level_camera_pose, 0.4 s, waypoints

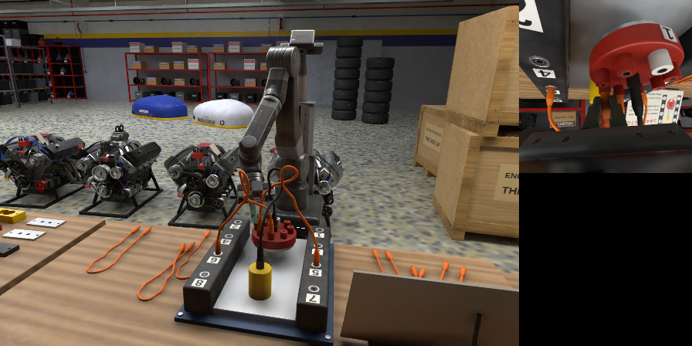R 4 431 931, 15 65 -75, 98 0 19, 15. Base. Camera 577, 0 29 96, 100 -1 0
R501608483515565425598500519015 B500500500

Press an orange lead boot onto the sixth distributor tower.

R501608483515565425598500519030
